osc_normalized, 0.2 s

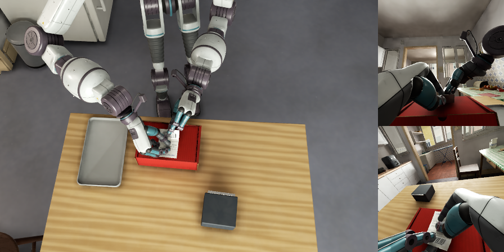R 646 -141 106, 9 70 -71, 96 -25 -12, 0, tips 23 47 152, 25 69 153, 8 54 90. L 592 -113 121, 58 -64 -50, -68 -5 -73, 0, tips 20 -47 153, 25 -69 155, 9 -55 81. Camera 1110 -155 1295, -40 9 -91, 20 98 1

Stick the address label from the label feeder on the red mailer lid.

[0.000, -0.001, -0.007, -0.029, -0.116, -0.006, 1.00, 0.000, 0.000, 0.000, 0.000, 0.000, 0.000, 0.000, 0.002, -0.022, 0.000, 0.000, 0.000, 0.000, 0.000, 0.000, 0.96, 0.003, 0.038, -0.004, -0.004, -0.021, 0.000, 0.000, -0.003, 0.021]
